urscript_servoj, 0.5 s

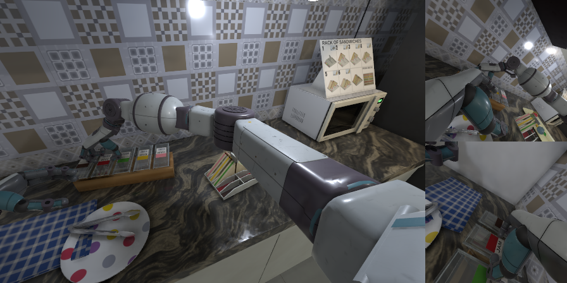R joints 100 21 -82 60 100 -57 -35, 896 18 104, 0 0 -100, 38 93 0, 29, tips 24 24 134, 25 92 135, 8 54 93. L joints 42 38 -13 113 91 -56 42, 655 106 230, -19 -93 -30, -98 20 0, 82, tips 21 -7 153, 30 -109 155, 5 -109 155. Torso joints 499. Base. Head -34 35. Camera 176 -49 595, 68 -46 -57, -56 -83 0
servoj([1.7460, 0.3605, -1.4264, 1.0497, 1.7390, -0.9979, -0.6130]) # right
rq_move(192) # right
set_thumb([0.024, 0.024, 0.134]) # right
set_index([0.025, 0.092, 0.135]) # right
set_middle([0.008, 0.054, 0.093]) # right
servoj([0.7345, 0.6704, -0.2224, 1.9770, 1.5896, -0.9759, 0.7287]) # left
rq_move(79) # left
set_thumb([0.021, -0.007, 0.153]) # left
set_index([0.030, -0.109, 0.155]) # left
set_middle([0.005, -0.109, 0.155]) # left
set_torso([0.499])
set_base([0.000, 0.000, 0.0000])
set_head([-0.5980, 0.6073])

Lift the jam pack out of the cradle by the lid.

servoj([1.7385, 0.3576, -1.4239, 1.0417, 1.7375, -0.9953, -0.6208]) # right
rq_move(193) # right
servoj([0.7365, 0.6694, -0.2236, 1.9744, 1.5896, -0.9766, 0.7281]) # left
rq_move(78) # left
set_thumb([0.022, -0.007, 0.153]) # left
set_index([0.030, -0.110, 0.155]) # left
set_middle([0.005, -0.110, 0.155]) # left
set_base([0.000, 0.000, -0.0003])
